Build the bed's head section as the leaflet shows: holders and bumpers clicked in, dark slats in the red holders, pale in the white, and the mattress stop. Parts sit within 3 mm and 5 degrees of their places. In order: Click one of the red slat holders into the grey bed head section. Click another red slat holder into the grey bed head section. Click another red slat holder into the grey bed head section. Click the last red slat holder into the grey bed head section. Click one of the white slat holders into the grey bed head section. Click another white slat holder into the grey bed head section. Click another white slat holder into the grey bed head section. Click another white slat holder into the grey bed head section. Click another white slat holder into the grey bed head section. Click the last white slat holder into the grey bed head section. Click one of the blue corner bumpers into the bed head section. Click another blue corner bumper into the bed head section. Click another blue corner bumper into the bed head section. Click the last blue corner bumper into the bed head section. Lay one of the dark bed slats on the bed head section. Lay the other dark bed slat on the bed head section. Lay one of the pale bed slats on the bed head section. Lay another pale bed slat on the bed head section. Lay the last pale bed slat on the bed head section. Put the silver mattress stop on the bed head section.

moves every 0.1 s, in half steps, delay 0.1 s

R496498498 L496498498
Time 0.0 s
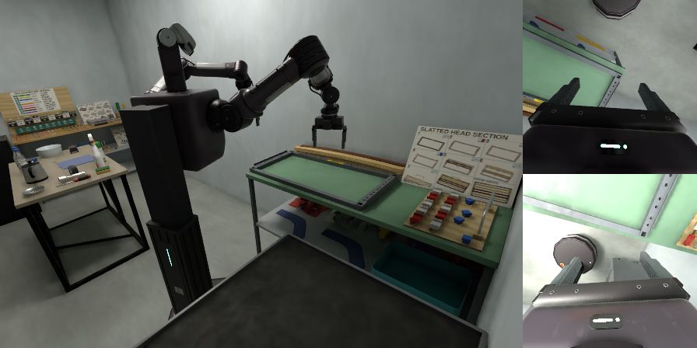C523 R569592516500600500590500455110e536500451 L479578596500600500410500545110e406500579

B501500497
B503499489
B505497479
B508496468
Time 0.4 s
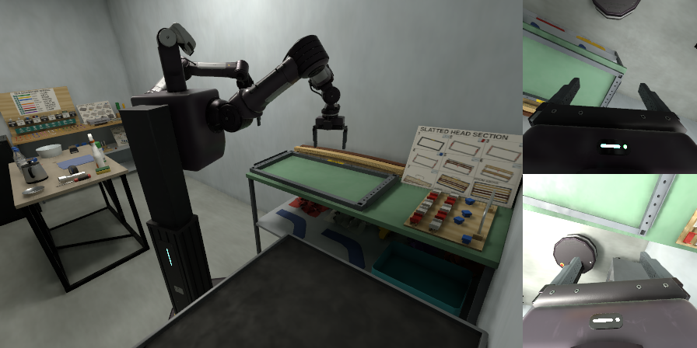C523 R570591513500600500588500453110e536500450 L482578595500600500412500547110e408500580

B511495459
L500500498 B513494450
B515493442
B517492435
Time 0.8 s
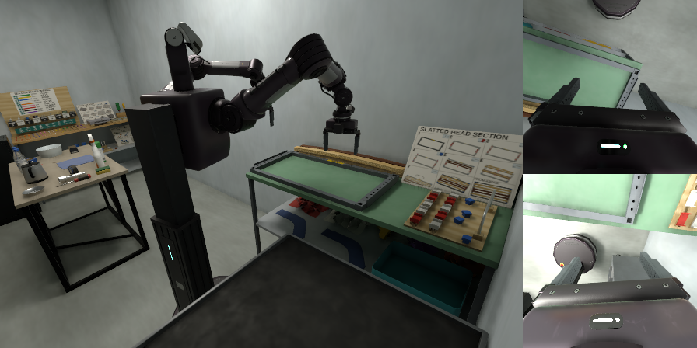C523 R577592496500600500581500442110e535500439 L502579588500600500419500558110e424500583

B518492430
B518491427
B519490424
B520490423
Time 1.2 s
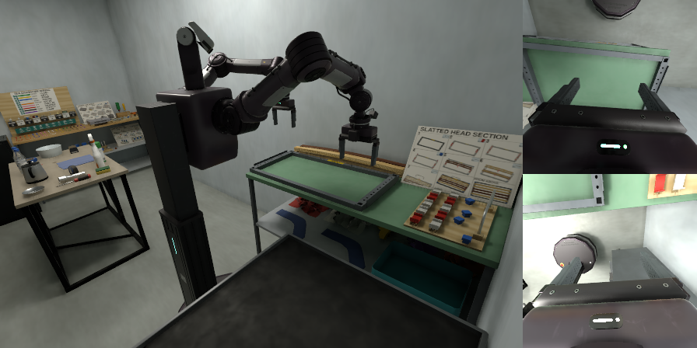C523 R584592466500600500566500425110e530500420 L530579573500600500434500575110e452500585

B520491423
B519491425
B518491428
B517491433
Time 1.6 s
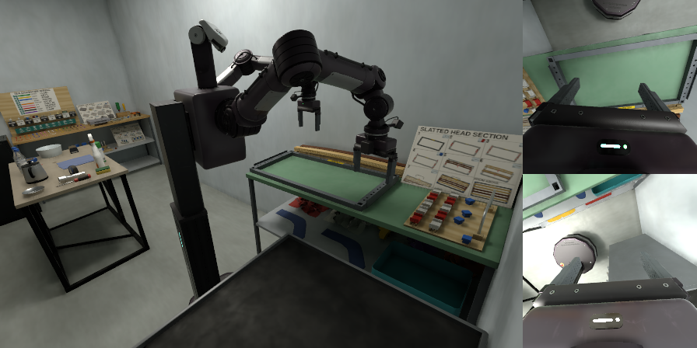C523 R583592433499600500547500412110e520500401 L557579549500600500453500588110e483500580

B515492439
B513494447
B511495455
B509496464
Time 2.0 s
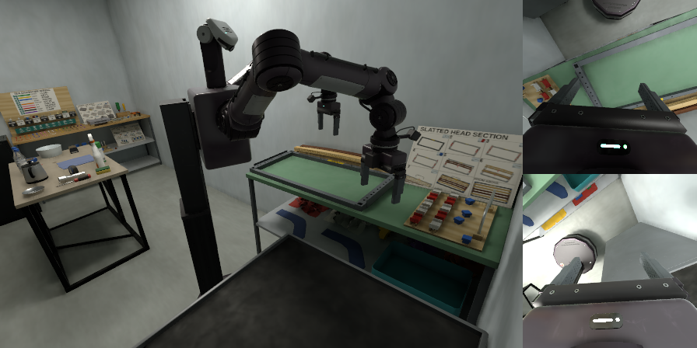C523 R577592408500600500530500405110e509500387 L572578527500600500470500595110e507500570

B507497474
B505499484
hold
hold
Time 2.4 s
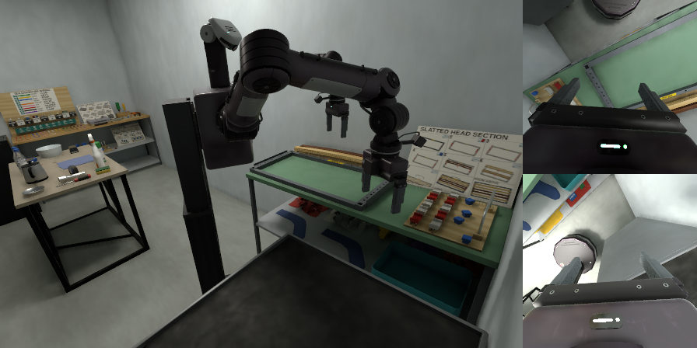C523 R574592399500600500523500403110e503500382 L577578518500600500477500597110e517500565

hold
hold
hold
hold
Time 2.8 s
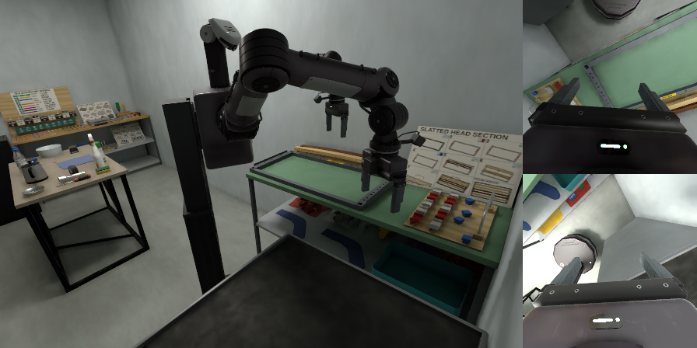C523 R574592400500600500524500403110e503500382 L577578519500600500476500597110e517500565

hold
hold
hold
B501500497
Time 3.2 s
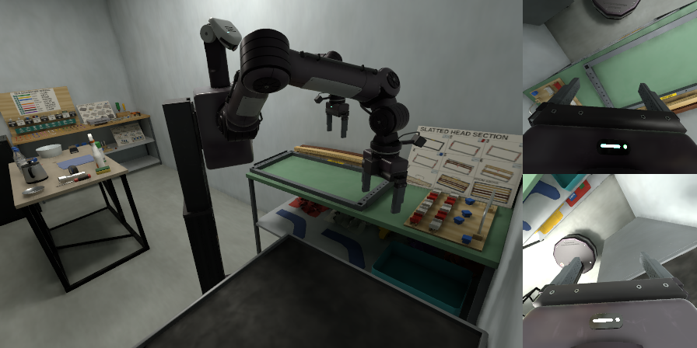C523 R574592399500600500524500403110e503500382 L577579519500600500476500597110e517500565

B502501491
B505501482
B508501472
B510502463
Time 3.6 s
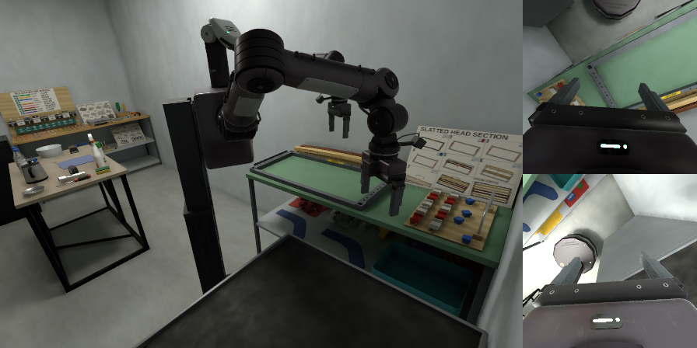C523 R571591395500600500520500402110e501500382 L579578515500600500480500598110e520500563

B512503456
B514503449
B516503442
B518503435
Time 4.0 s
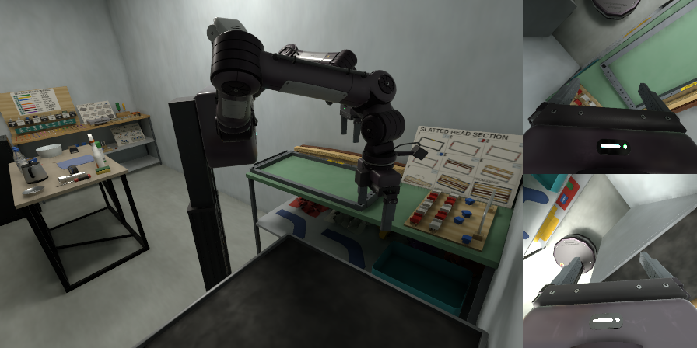C523 R561592381500600500505500400110e491500378 L587579498500600500495500600110e534500555

B519503430
B520503427
B521503424
B521504421
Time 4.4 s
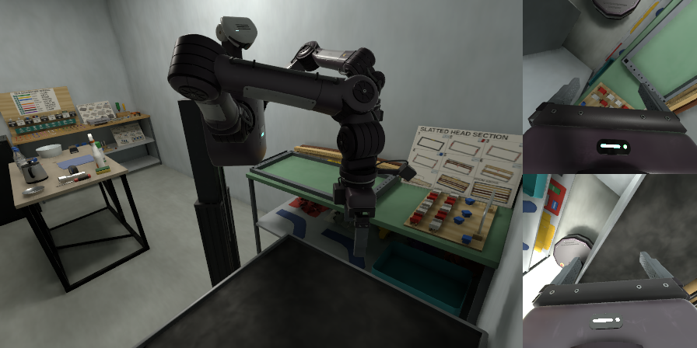C523 R543592363500600500483500401110e474500375 L593578471500600500517500599110e553500539

B521504421
B522504421
B522503422
B521503425
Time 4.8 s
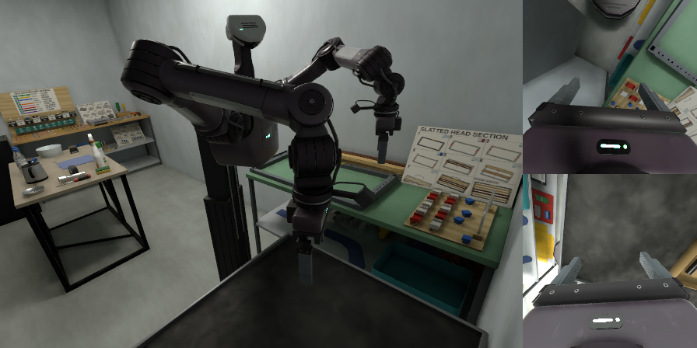C523 R514592347500600500457500410110e449500378 L592578437500600500543500590110e574500510

B520503428
B518503432
B517503437
B515503444
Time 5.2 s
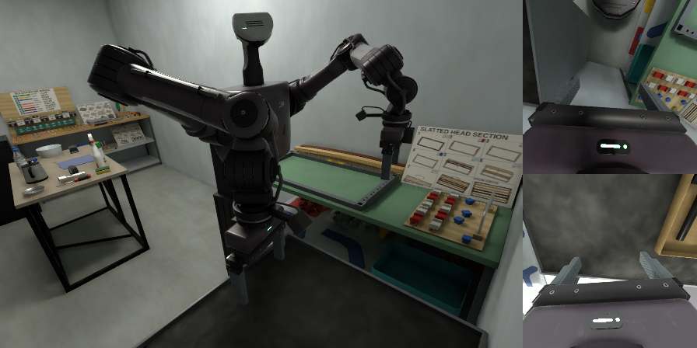C523 R492592340500600501441500420110e436500383 L586579414500600500559500580110e582500492

B513503451
B511502459
B509502467
B507502475
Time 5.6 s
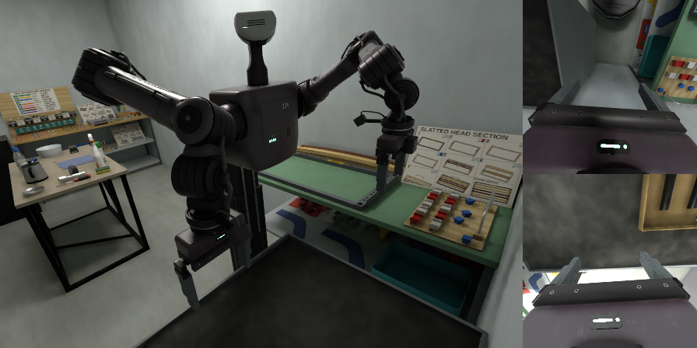C523 R475592338500600500430500429110e425500389 L579578398500600500570500571110e586500475

B504501484
hold
hold
hold
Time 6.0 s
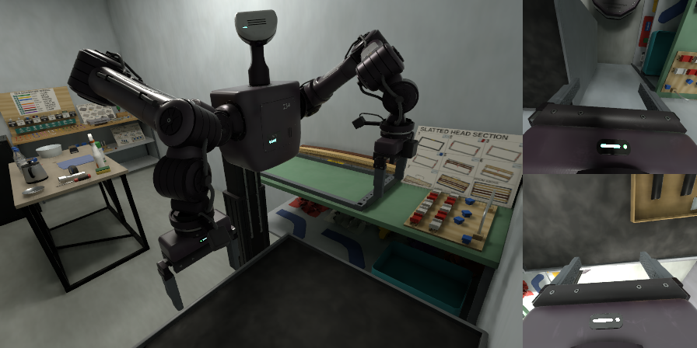C523 R470592338500600500427500432110e421500391 L576578394500600500573500568110e587500469

hold
hold
hold
hold
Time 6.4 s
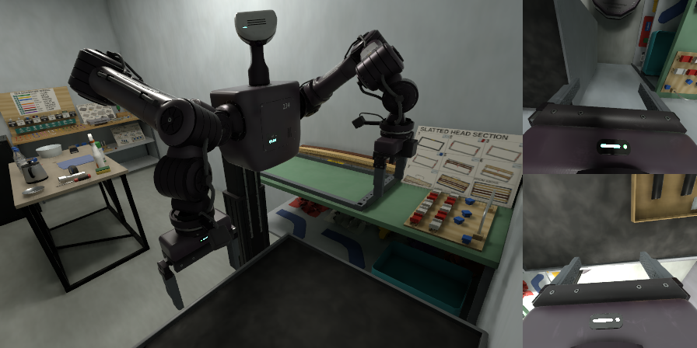C523 R471592338500600500427500432110e421500391 L576578394500600500573500568110e587500469

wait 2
L498498504
L492498505498504504500
L482500505499510510500
L474498506497514516500
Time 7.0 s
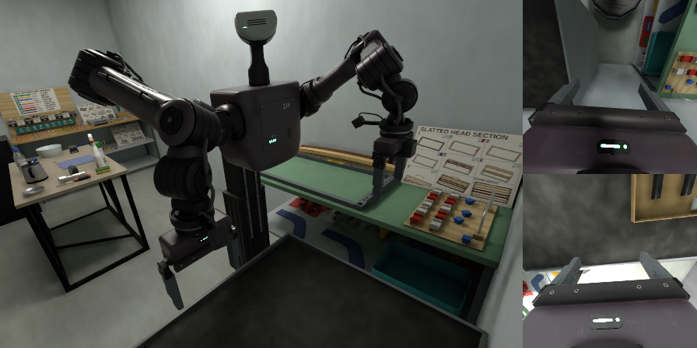C523 R471592338500600500427500432110e421500391 L575578394498600500575502566110e588500469

L464494507496520522500
L455490509494526527500
L447486512492530531500
L443478514488534535500
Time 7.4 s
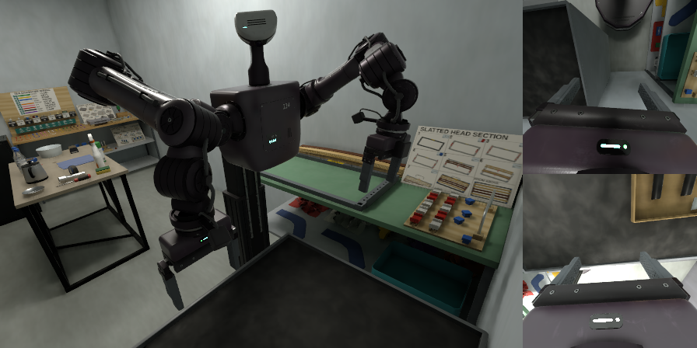C523 R471592338500600500427500432110e421500391 L568577395483598498582515555110e591502472

L437466517485540539500
L435456523479544542500
L436442529473546544500
L438428537467550546500
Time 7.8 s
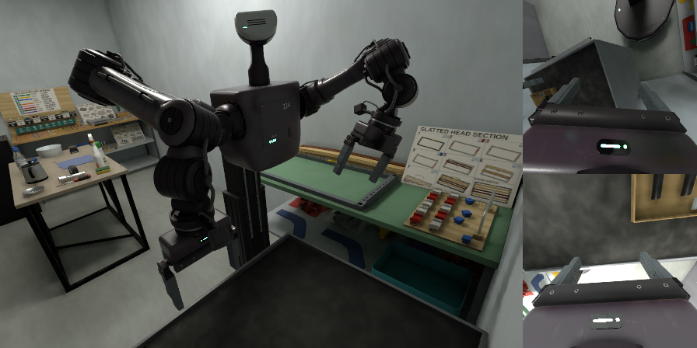C523 R471592338500600500427500432110e421500391 L554571398455589497586545525110e599506477

L445414544461554549500
L456402553453556549500
L467394567445558548500
L480388582437558547500
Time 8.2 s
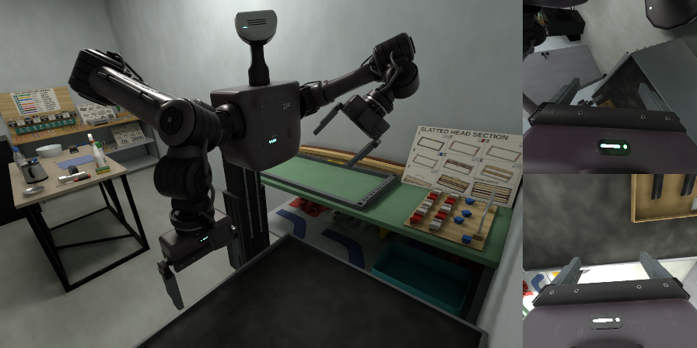C523 R471592338500600500427500432110e421500391 L541549409422563499559574468110e611515491

L493386597429556545500
L506390612423556542500
L517396629415558538500
L524404645406558535500
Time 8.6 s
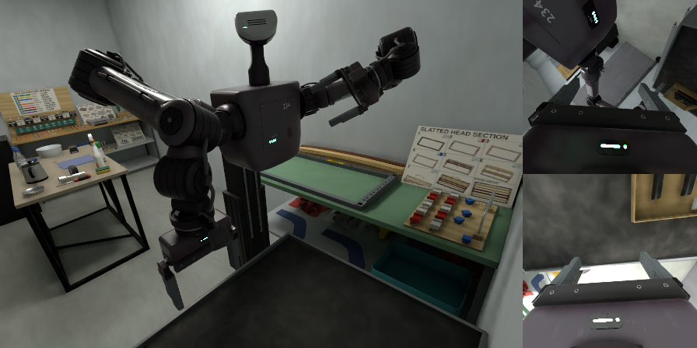C523 R471592338500600500427500432110e421500391 L541525431408537510511550414110e618525508

L525418653400558529500
L523434649401556523500
L516448633407552515500
L510456616412546508500
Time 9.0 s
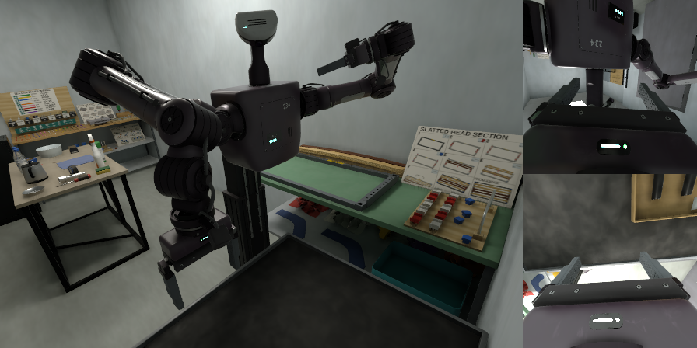C523 R471591339500600500427500432110e421500391 L546508462408532525467477408110e619534524

L507460600418542504500
L504462590420540502500
L504466584422536502500
L508470580424534501500e503520490
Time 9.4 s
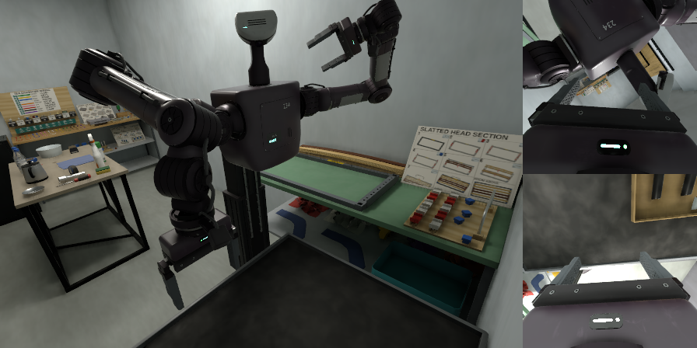C523 R471592338500600500427500432110e421500391 L548501481415545527448434447110e619537527

L510472578424534499500e501518482
L508472578422532500500e504516476
L506470578420532504500e502516466
L506464580418534508500e503510452
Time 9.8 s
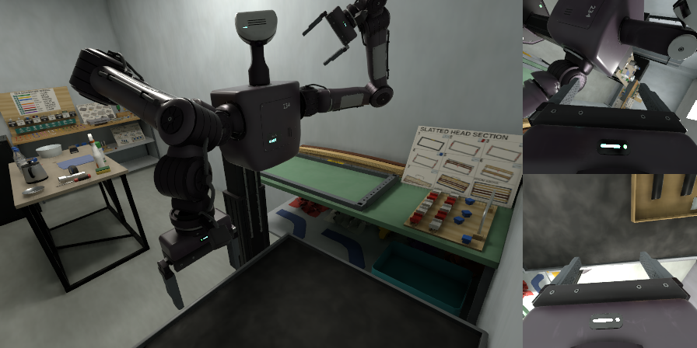C523 R471591338500600500427500432110e421500391 L549495498421559516441419507110e620541524

L506456586417538512500e502502438
L509452600411546518500e496492420
L514454615403556521500e494480410
L519464629395564522500e488464411
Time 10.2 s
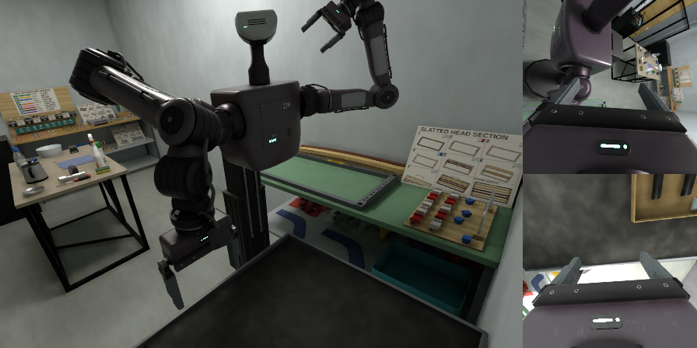C523 R471592338500600500427500432110e421500391 L551486517418557500459441570110e620541512

L526480640385574520500e480448411
L532502642377582517500e474436420
L535522630377582513500e467424432
L538534612382578510500
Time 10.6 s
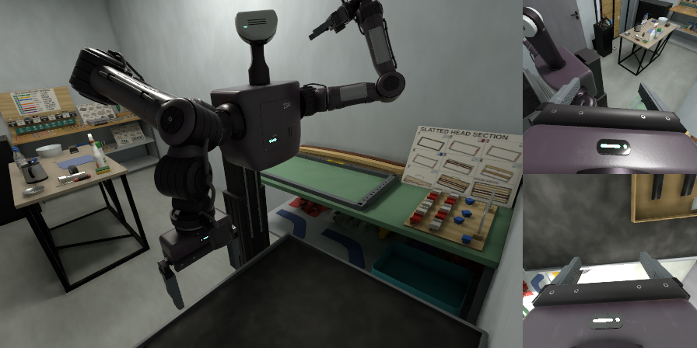C523 R471592339500600500427500432110e421500391 L558483549410543503519532593110e614526492

L541542593392576508500
L544546577400574505500
L544546559408570507500
L545542545418568506500
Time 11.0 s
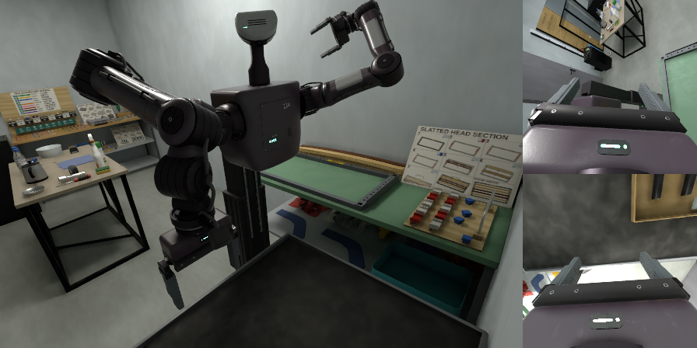C523 R471592339500600500427500432110e421500391 L566491566412545515547583531110e608514486

L545540535428564505500
L544536525436560505500e457444489
L541532515444554504500
L535526510450550504500
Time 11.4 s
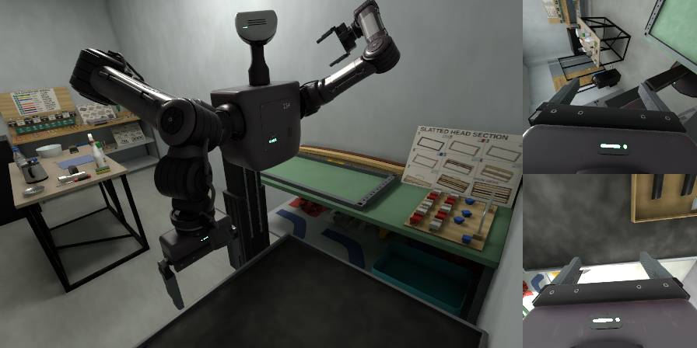C523 R471592338500600500427500432110e421500391 L577500573420553529539582458110e600502484

L532520504458544503500
L528516502466538502500
L522514500472532502500
L518510499478526502500
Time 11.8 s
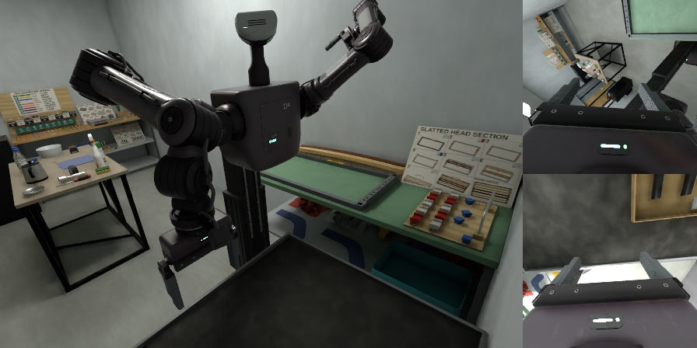C523 R471592338500600500427500432110e421500391 L585505574430562537513561422110e592493483

L512506499484518501500
L506504502490512501500
hold
L500502504
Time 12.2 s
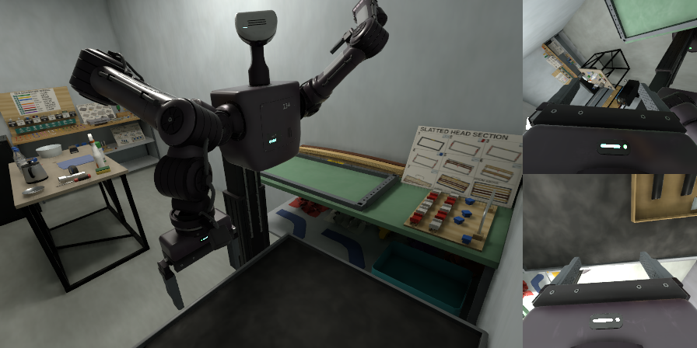C523 R471592338500600500427500432110e421500391 L587507573434565539502553415110e590491483

hold
hold
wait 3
L496500506
hold
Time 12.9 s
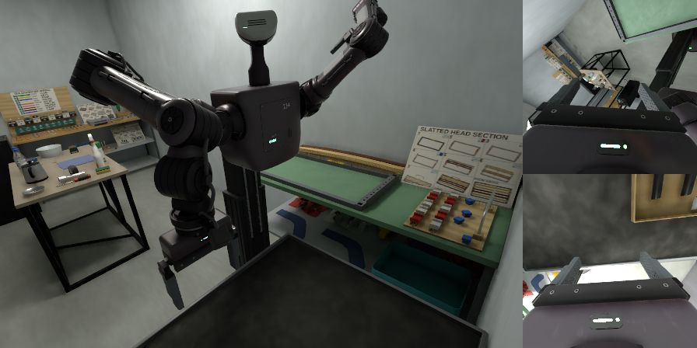C523 R471592338500600500427500432110e421500391 L588507573435565539502553415110e590491483

L496500504
hold
hold
L500502502
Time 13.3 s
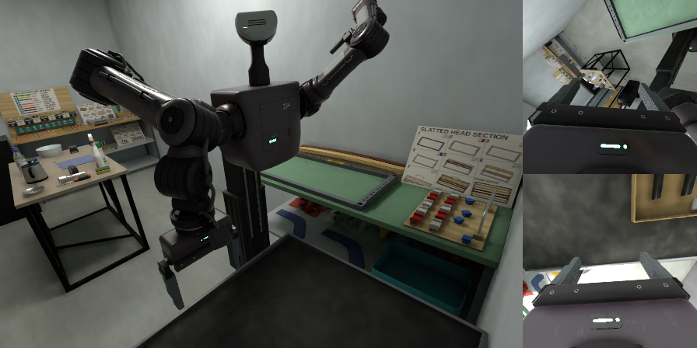C523 R471592338500600500427500432110e421500391 L587507573435565539502553415110e591492483

L506506504498504500500
L522518504498508496500
L546536505496516494500
L572554499491524493500
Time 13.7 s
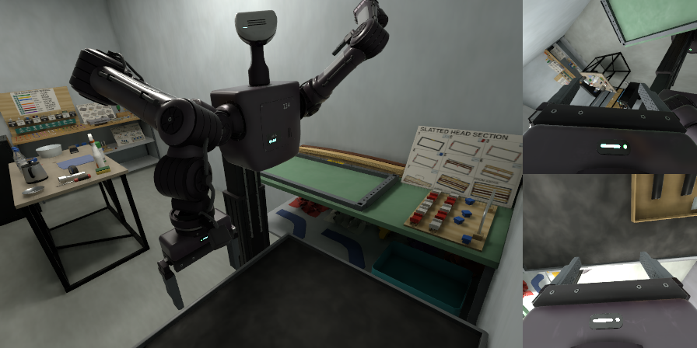C523 R471592338500600500427500432110e421500391 L591510574438566541499552414110e591492482

L594572491489532489500
L613592478485538485500
L625608459481542485500
L632620436477544484500
